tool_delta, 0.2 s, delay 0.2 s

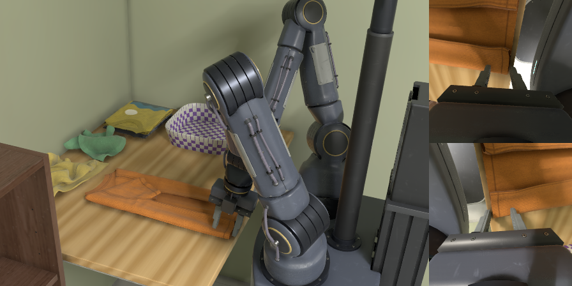R 108 838 1249, -16 98 6, -92 -18 35, 44. L 54 838 1105, -16 98 7, 92 18 -35, 44. Base. Camera 866, 1 48 88, 100 -3 0

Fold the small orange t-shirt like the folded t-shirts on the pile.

R500498515500500500500 L499502514500500500500 B500500500
